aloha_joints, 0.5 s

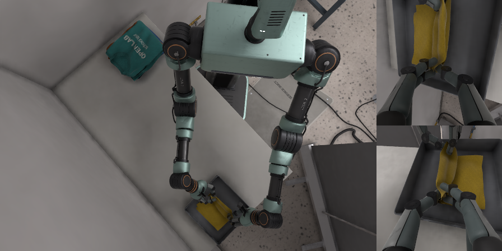R joints 26 -7 72 35 -78 30, 618 -32 50, 29 67 -68, 89 -45 -6, 0, tips 0 -1 145, 12 9 150, -12 14 143. L joints 52 -5 36 24 -77 -41, 692 71 52, 18 -45 -87, -70 56 -44, 0, tips 0 0 145, 12 -11 149, -12 -14 142. Torso joints 712. Base. Camera 434 -174 1322, -10 -1 -99, -12 99 0
[0.909, -0.091, 0.636, 0.419, -1.338, -0.721, 0.00, 0.000, 0.000, 0.145, 0.012, -0.011, 0.149, -0.012, -0.014, 0.142, 0.456, -0.126, 1.265, 0.616, -1.363, 0.518, 0.00, 0.000, -0.001, 0.145, 0.012, 0.009, 0.150, -0.012, 0.014, 0.143, 0.712, 0.000, 0.000, 0.000]

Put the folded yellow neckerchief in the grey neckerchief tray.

[0.918, -0.092, 0.618, 0.384, -1.359, -0.706, 0.00, 0.000, -0.027, 0.126, 0.012, 0.020, 0.132, -0.012, -0.009, 0.140, 0.440, -0.128, 1.263, 0.635, -1.359, 0.508, 0.00, 0.000, 0.026, 0.126, 0.012, -0.023, 0.132, -0.012, 0.006, 0.139, 0.712, 0.000, 0.000, 0.001]
